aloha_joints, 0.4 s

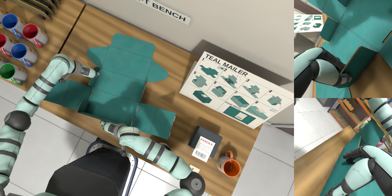R joints 64 50 -68 115 93 -59 5, 392 -32 101, 0 0 -100, 8 100 0, 81, tips 13 -11 103, 18 90 104, 4 90 105. L joints 56 29 -30 55 101 -81 -58, 619 155 45, 24 1 -97, -1 100 0, 0, tips 13 -33 105, 18 -44 105, 4 -44 106. Torso joints 249. Base. Camera 478 -181 1090, 10 4 -99, 31 -95 -1
[0.980, 0.506, -0.519, 0.953, 1.766, -1.407, -1.006, 0.00, 0.013, -0.033, 0.105, 0.018, -0.044, 0.105, 0.004, -0.044, 0.106, 1.118, 0.864, -1.182, 2.009, 1.620, -1.034, 0.082, 1.00, 0.013, -0.011, 0.103, 0.018, 0.090, 0.104, 0.004, 0.090, 0.105, 0.249, 0.000, 0.000, 0.000]

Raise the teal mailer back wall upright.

[0.980, 0.506, -0.519, 0.953, 1.766, -1.407, -1.006, 0.00, 0.019, -0.072, 0.080, 0.016, -0.022, 0.092, 0.005, -0.029, 0.096, 1.118, 0.865, -1.182, 2.010, 1.616, -1.033, 0.086, 1.00, 0.013, -0.010, 0.103, 0.017, 0.089, 0.104, 0.003, 0.090, 0.104, 0.249, 0.000, 0.000, 0.000]
